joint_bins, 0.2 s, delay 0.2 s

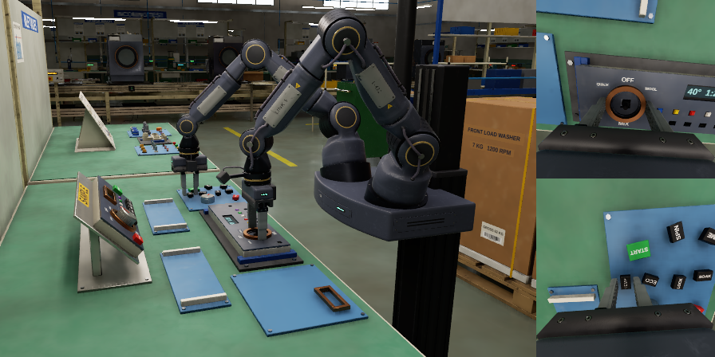R joints 5 48 -22 83 -3 45 71, 524 -364 848, 0 0 -100, -100 -4 0, 27. L joints -14 43 -3 107 -30 39 37, 441 120 871, -1 1 -100, 1 -100 -1, 69. Torso joints 538. Base. Camera 795 1245 1302, -31 -92 -24, -95 32 1

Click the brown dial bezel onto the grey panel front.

128 128 128 128 128 129 128 19 128 128 128 128 127 127 128 183 128 128 128 128
